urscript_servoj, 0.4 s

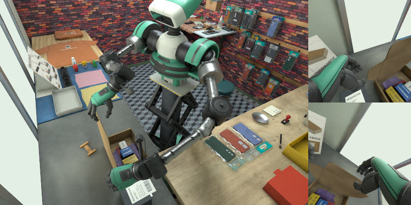R joints 77 1 -68 83 26 -103 77, 538 80 329, 13 -4 -99, 96 -25 13, 30, tips 15 24 124, 21 69 126, 4 69 125, -13 70 122, -28 72 109. L joints 65 50 -64 59 114 -57 -16, 601 274 202, -17 -50 -85, -94 33 -1, 28, tips 15 -25 124, 21 -69 125, 4 -68 125, -12 -69 122, -28 -70 109. Torso joints 355. Base. Camera 762 634 869, -54 -56 -63, -73 69 2
servoj([1.3429, 0.0219, -1.1933, 1.4467, 0.4454, -1.8023, 1.3394]) # right
rq_move(175) # right
set_thumb([0.015, 0.024, 0.124]) # right
set_index([0.021, 0.069, 0.126]) # right
set_middle([0.004, 0.069, 0.125]) # right
set_ring([-0.013, 0.070, 0.122]) # right
set_little([-0.028, 0.072, 0.109]) # right
servoj([1.1278, 0.8640, -1.1130, 1.0315, 1.9872, -0.9876, -0.2874]) # left
rq_move(179) # left
set_thumb([0.015, -0.025, 0.124]) # left
set_index([0.021, -0.069, 0.125]) # left
set_middle([0.004, -0.068, 0.125]) # left
set_ring([-0.012, -0.069, 0.122]) # left
set_little([-0.028, -0.070, 0.109]) # left
set_torso([0.355])
set_base([0.000, 0.000, 0.0000])

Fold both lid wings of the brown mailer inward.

servoj([1.3540, 0.0204, -1.1899, 1.4143, 0.4491, -1.7781, 1.3222]) # right
rq_move(176) # right
set_thumb([0.015, 0.025, 0.124]) # right
set_middle([0.004, 0.069, 0.126]) # right
set_little([-0.028, 0.071, 0.110]) # right
servoj([1.1289, 0.8661, -1.1131, 1.0343, 1.9860, -0.9871, -0.2845]) # left
rq_move(180) # left
set_little([-0.028, -0.071, 0.109]) # left
set_torso([0.354])
set_base([0.000, 0.000, -0.0004])
